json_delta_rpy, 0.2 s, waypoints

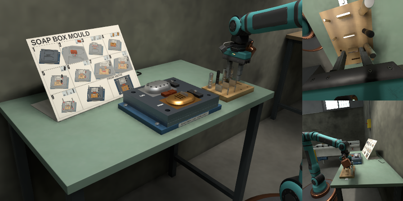R 509 -220 889, 0 1 -100, 99 -10 0, 41. Camera -72 929 1332, 62 -66 -42, -72 -69 3

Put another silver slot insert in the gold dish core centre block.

{"arm": {"position": {"x": 0.2, "y": -0.2, "z": -15.2}, "rotation": {"roll": -0.3, "pitch": 0.0, "yaw": 0.0}}}
